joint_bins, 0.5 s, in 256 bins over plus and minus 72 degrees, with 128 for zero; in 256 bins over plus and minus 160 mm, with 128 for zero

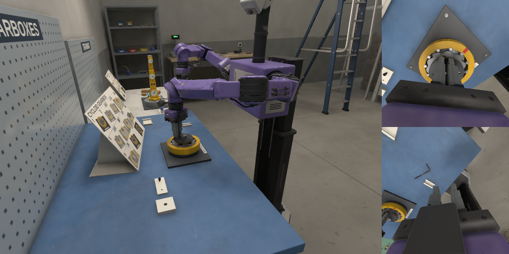R joints 147 69 53 127 77 114 -121, 380 -261 202, 0 0 -100, -71 -71 0, 26. L joints 104 35 75 95 -49 -99 -153, 519 117 89, 1 0 -100, -88 -47 -1, 9. Torso joints 717. Base. Camera 702 979 514, -25 -88 -41, -96 29 -3

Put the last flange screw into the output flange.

128 128 128 128 128 128 128 70 128 128 128 128 128 128 128 64 128 128 128 128
